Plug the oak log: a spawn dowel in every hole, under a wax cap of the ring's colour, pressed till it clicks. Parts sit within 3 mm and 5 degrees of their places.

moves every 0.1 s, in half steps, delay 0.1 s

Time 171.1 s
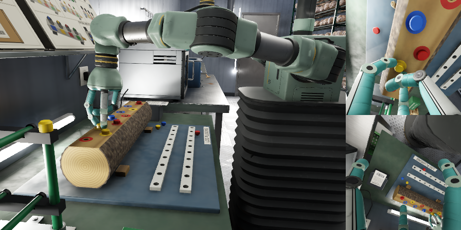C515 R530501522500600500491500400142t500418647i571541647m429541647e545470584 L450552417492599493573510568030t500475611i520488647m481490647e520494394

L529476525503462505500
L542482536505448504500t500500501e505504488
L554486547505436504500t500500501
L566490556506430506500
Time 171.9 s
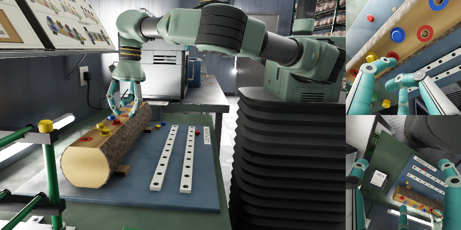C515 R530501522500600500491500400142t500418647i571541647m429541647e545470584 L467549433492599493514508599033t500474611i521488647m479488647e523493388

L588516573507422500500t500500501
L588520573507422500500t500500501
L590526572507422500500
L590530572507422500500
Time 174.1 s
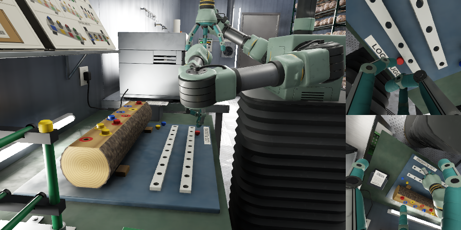C515 R530501522500600500491500400142t500418647i571541647m429541647e545470585 L519569477500600500400500510033t500474610i521488647m479488647e515526409

Lt500500501
L501498497
hold
Lt500500499
hold
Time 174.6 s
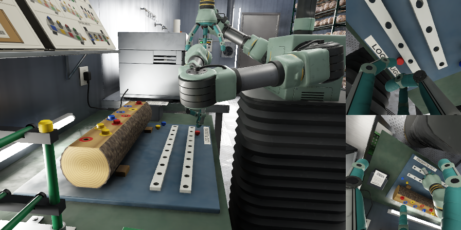C515 R530501522500600500491500400142t500418647i571541647m429541647e545470585 L519569477500600500400500510033t500474611i521488647m479488647e515526409

hold
Lt500500501
L503500501
L503510501
L503524501
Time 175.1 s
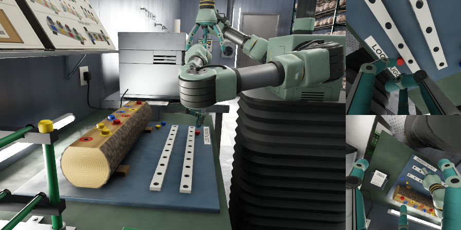C515 R530501522500600500491500400142t500418647i571541647m429541647e545470585 L519570477500600500401500510033t500474612i521488647m479488647e515526409

L500534500500498500500t500500499
L500536500
L502530499
L502522499e501506495
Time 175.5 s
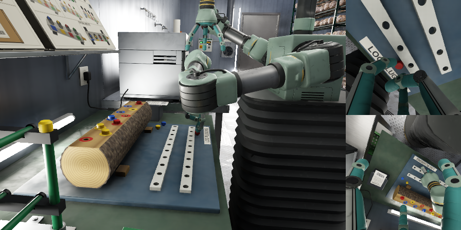C515 R530501522500600500491500400142t500418647i571541647m429541647e545470585 L519575477500600500400500509033t500474611i521488647m479488647e515529409

L502514499t500500501
hold
hold
Lt500500499
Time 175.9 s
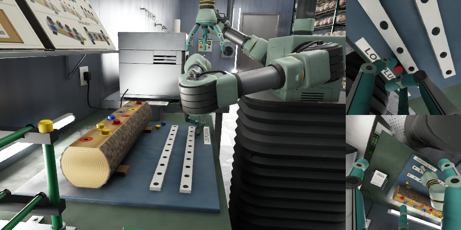C515 R530501522500600500491500400142t500418647i571541647m429541647e545470584 L519578477500600500400500509033t500474612i521488647m479488647e516530408

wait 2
Lt500500501i496502501m504502501
hold
Li496503500
Li495503499m505503499
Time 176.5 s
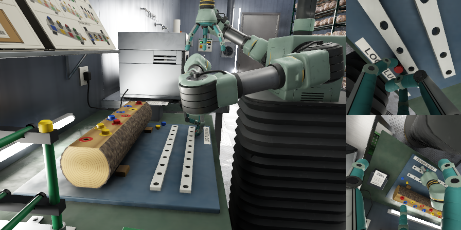C515 R530501522500600500491500400142t500418647i571541647m429541647e545470584 L519578477500600500400500509029t500474612i518489648m482489648e516530408

Lt500500499m505503499
Li495502499m505503499
Li493503497m506503498
Li491503496m507503497
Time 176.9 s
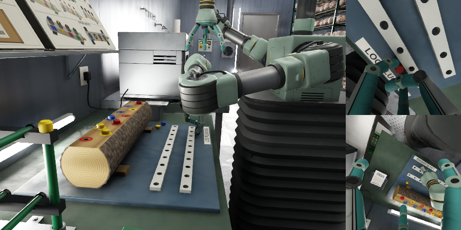C515 R530501522500600500491500400142t500418647i571541647m429541647e545470584 L519578477500600500400500509026t500474611i516491648m484491648e516530408

L502498499m509503496
Li491502496
Lm510502496
Li490501496m510501496
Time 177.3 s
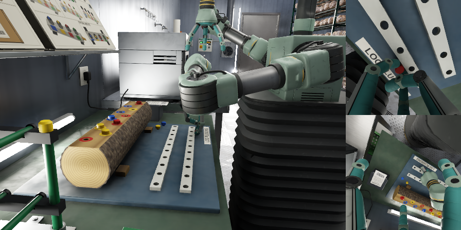C515 R530501522500600500491500400142t500418647i571541647m429541647e545470584 L519578477500600500400500509025t500474611i515492647m484492647e516530408

hold
hold
L502486499
L500476500500502500500
